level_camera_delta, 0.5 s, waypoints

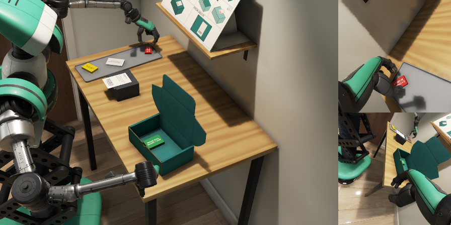R -67 1114 880, 0 100 1, -6 -1 100, 26, tips 14 27 125, 24 67 125, 6 67 126, -10 41 66, -21 39 59. L -87 1182 1878, 0 100 -1, -100 0 0, 46, tips 15 -16 124, 24 -77 125, 6 -78 125, -10 -40 66, -22 -39 60. Base. Camera 1255, 1 66 75, 100 -2 0

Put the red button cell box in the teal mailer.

R500500500500500500501t500500500i500500500m500500500r500500500l500500500 L503533511501498500500t500500500i500500501m500500500r500500500l500500499 B500500500
